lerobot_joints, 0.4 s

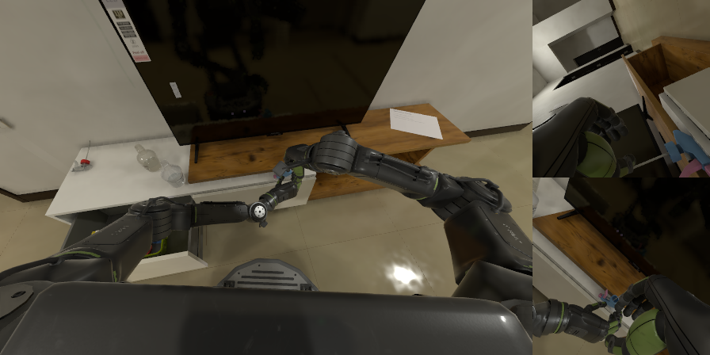R joints 59 37 -67 128 39 -88 58, 416 -69 691, 0 0 -100, 94 35 0, 34, tips 15 22 125, 21 71 125, 4 71 125, -12 71 121, -27 74 109. L joints 43 17 -95 78 113 34 -136, 514 -72 522, 97 -8 -24, 6 100 -7, 26, tips 15 -26 124, 21 -67 125, 4 -68 125, -13 -68 122, -27 -70 109. Torso joints 182. Base. Camera 93 2 1139, 57 2 -82, 4 -100 0
{"right_j1.pos": 58.7, "right_j2.pos": 37.1, "right_j3.pos": -67.3, "right_j4.pos": 127.7, "right_j5.pos": 39.2, "right_j6.pos": -88.1, "right_j7.pos": 58.2, "right_grip.pos": 36, "right_thumb_x.pos": 15.3, "right_thumb_y.pos": 22.1, "right_thumb_z.pos": 124.7, "right_index_x.pos": 21.4, "right_index_y.pos": 71.0, "right_index_z.pos": 125.5, "right_middle_x.pos": 3.7, "right_middle_y.pos": 71.5, "right_middle_z.pos": 125.0, "right_ring_x.pos": -12.2, "right_ring_y.pos": 71.4, "right_ring_z.pos": 121.5, "right_little_x.pos": -27.2, "right_little_y.pos": 73.9, "right_little_z.pos": 109.3, "left_j1.pos": 42.5, "left_j2.pos": 17.2, "left_j3.pos": -95.2, "left_j4.pos": 78.5, "left_j5.pos": 113.4, "left_j6.pos": 34.1, "left_j7.pos": -136.3, "left_grip.pos": 27, "left_thumb_x.pos": 14.6, "left_thumb_y.pos": -26.1, "left_thumb_z.pos": 124.0, "left_index_x.pos": 21.1, "left_index_y.pos": -67.1, "left_index_z.pos": 125.2, "left_middle_x.pos": 4.3, "left_middle_y.pos": -67.6, "left_middle_z.pos": 125.2, "left_ring_x.pos": -12.6, "left_ring_y.pos": -67.7, "left_ring_z.pos": 121.7, "left_little_x.pos": -27.2, "left_little_y.pos": -69.6, "left_little_z.pos": 109.4, "t1.pos": 181.6, "forward.pos": 0.0, "left.pos": 0.0, "turn_left.pos": 0.0}

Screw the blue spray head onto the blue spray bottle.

{"right_j1.pos": 58.7, "right_j2.pos": 37.1, "right_j3.pos": -67.3, "right_j4.pos": 127.8, "right_j5.pos": 39.3, "right_j6.pos": -88.1, "right_j7.pos": 58.3, "right_grip.pos": 36, "right_thumb_x.pos": 15.1, "right_thumb_y.pos": 21.5, "right_thumb_z.pos": 124.7, "right_index_x.pos": 21.4, "right_index_y.pos": 70.9, "right_index_z.pos": 125.5, "right_middle_x.pos": 3.7, "right_middle_y.pos": 71.5, "right_middle_z.pos": 124.9, "right_ring_x.pos": -12.2, "right_ring_y.pos": 70.7, "right_ring_z.pos": 121.5, "right_little_x.pos": -27.2, "right_little_y.pos": 74.0, "right_little_z.pos": 109.3, "left_j1.pos": 44.7, "left_j2.pos": 10.9, "left_j3.pos": -96.2, "left_j4.pos": 62.4, "left_j5.pos": 101.8, "left_j6.pos": 29.2, "left_j7.pos": -123.6, "left_grip.pos": 28, "left_thumb_x.pos": 14.7, "left_thumb_y.pos": -25.9, "left_thumb_z.pos": 124.0, "left_index_x.pos": 21.1, "left_index_y.pos": -67.3, "left_index_z.pos": 125.3, "left_middle_x.pos": 4.3, "left_middle_y.pos": -67.8, "left_middle_z.pos": 125.3, "left_ring_x.pos": -12.6, "left_ring_y.pos": -67.7, "left_ring_z.pos": 121.7, "left_little_x.pos": -27.2, "left_little_y.pos": -69.5, "left_little_z.pos": 109.4, "t1.pos": 181.6, "forward.pos": 0.0, "left.pos": 0.1, "turn_left.pos": 0.0}
